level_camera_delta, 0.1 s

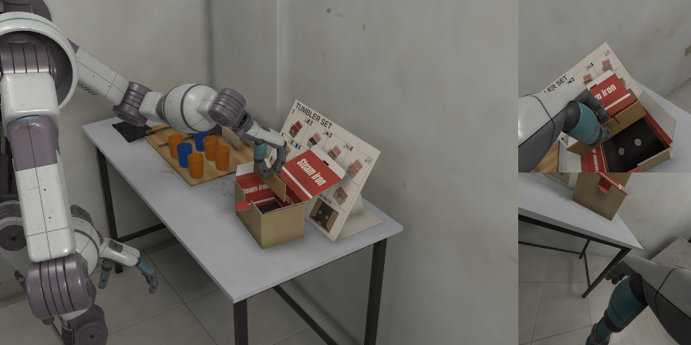R -389 1239 1442, 0 100 1, 100 0 -3, 119, tips 21 -14 152, 30 130 154, 6 130 155. L 17 1004 1658, 0 100 -1, -91 0 -41, 0, tips 21 -49 153, 33 -68 154, 9 -67 155. Base. Camera 1926, -1 52 86, 100 1 0

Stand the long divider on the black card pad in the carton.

R500500500t500500500i500500500m500500500 L499504500502502497500t501486495i499507497m499508496 B500500500
